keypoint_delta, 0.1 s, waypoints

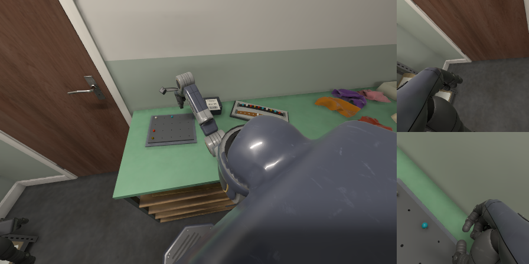R -109 492 648, 1 100 0, -35 0 94, 6, tips 17 32 106, 18 63 108, 6 43 74, -10 40 66, -21 39 60. L -454 448 18, 0 100 0, 76 0 -65, 96, tips 15 12 123, 21 -106 124, 4 -106 125, -13 -107 122, -28 -104 102. Base. Head -50 48. Camera 597, 0 75 67, 100 0 0

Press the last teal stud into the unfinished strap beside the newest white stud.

R442553499502499495496499503t499500499i500499500m500500499r500500499l500500500 L500500500500501500500500500 B500500500 E501500
